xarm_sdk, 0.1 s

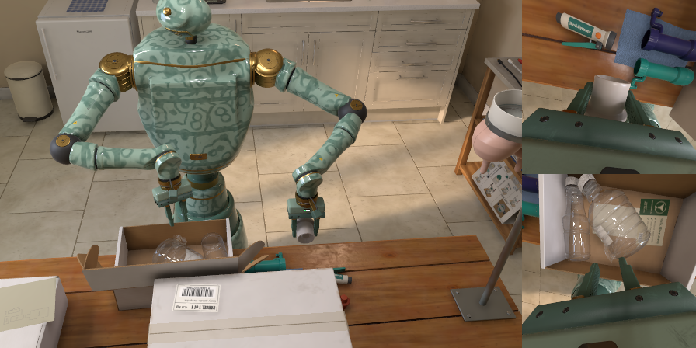R 392 -65 170, 22 10 -97, 41 -91 0, 35. L 432 334 125, 11 1 -99, -2 -100 -1, 57. Base. Camera 1565 87 1285, -78 7 -63, 8 100 1
right.set_servo_cartesian([392.5, -64.7, 169.7, 179.9, -13.9, 24.4])
right.set_gripper_position(274)
left.set_servo_cartesian([431.8, 334.1, 124.6, -179.2, -6.2, -1.2])
left.set_gripper_position(437)
base.move(0.0, 0.0, 0.0)

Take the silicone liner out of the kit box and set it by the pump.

right.set_servo_cartesian([432.5, -56.1, 177.0, 179.7, -11.8, 29.4])
right.set_gripper_position(343)
left.set_servo_cartesian([430.5, 346.2, 97.2, -180.2, -5.6, 8.6])
left.set_gripper_position(423)
base.move(0.2, 0.2, 0.0)
